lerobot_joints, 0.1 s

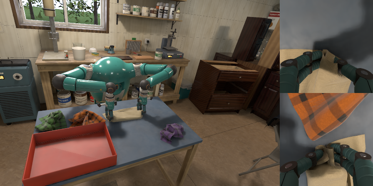R joints 119 64 -78 114 97 -86 -105, 470 -127 16, 0 -1 -100, -100 -1 1, 14, tips 0 -15 143, 12 16 145, -12 16 146. L joints 130 64 -93 114 -78 77 75, 467 121 16, -1 0 -100, 100 0 -1, 14, tips 0 15 142, 12 -16 145, -12 -17 145. Torso joints 323. Base. Camera 1330 -352 689, -79 40 -46, 40 91 11
{"right_j1.pos": 118.7, "right_j2.pos": 64.4, "right_j3.pos": -78.3, "right_j4.pos": 113.8, "right_j5.pos": 97.2, "right_j6.pos": -86.4, "right_j7.pos": -104.7, "right_grip.pos": 11, "right_thumb_x.pos": 0.0, "right_thumb_y.pos": -14.9, "right_thumb_z.pos": 143.0, "right_index_x.pos": 11.5, "right_index_y.pos": 16.1, "right_index_z.pos": 145.4, "right_middle_x.pos": -11.5, "right_middle_y.pos": 16.3, "right_middle_z.pos": 145.5, "left_j1.pos": 129.9, "left_j2.pos": 64.4, "left_j3.pos": -92.6, "left_j4.pos": 114.2, "left_j5.pos": -78.1, "left_j6.pos": 77.3, "left_j7.pos": 75.4, "left_grip.pos": 11, "left_thumb_x.pos": 0.0, "left_thumb_y.pos": 14.9, "left_thumb_z.pos": 142.5, "left_index_x.pos": 11.5, "left_index_y.pos": -16.1, "left_index_z.pos": 144.7, "left_middle_x.pos": -11.5, "left_middle_y.pos": -16.8, "left_middle_z.pos": 144.8, "t1.pos": 323.3, "forward.pos": 0.0, "left.pos": 0.0, "turn_left.pos": 0.0}

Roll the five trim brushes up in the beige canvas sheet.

{"right_j1.pos": 118.6, "right_j2.pos": 64.3, "right_j3.pos": -78.3, "right_j4.pos": 113.7, "right_j5.pos": 97.2, "right_j6.pos": -86.4, "right_j7.pos": -104.8, "right_grip.pos": 0, "right_thumb_x.pos": 0.0, "right_thumb_y.pos": -6.3, "right_thumb_z.pos": 140.8, "right_index_x.pos": 11.5, "right_index_y.pos": 9.0, "right_index_z.pos": 143.3, "right_middle_x.pos": -11.5, "right_middle_y.pos": 9.3, "right_middle_z.pos": 143.4, "left_j1.pos": 129.8, "left_j2.pos": 64.4, "left_j3.pos": -92.7, "left_j4.pos": 114.1, "left_j5.pos": -78.0, "left_j6.pos": 77.3, "left_j7.pos": 75.3, "left_grip.pos": 0, "left_thumb_x.pos": 0.0, "left_thumb_y.pos": 7.0, "left_thumb_z.pos": 140.5, "left_index_x.pos": 11.5, "left_index_y.pos": -9.5, "left_index_z.pos": 143.3, "left_middle_x.pos": -11.5, "left_middle_y.pos": -9.9, "left_middle_z.pos": 143.4, "t1.pos": 323.2, "forward.pos": -0.2, "left.pos": 0.0, "turn_left.pos": 0.0}
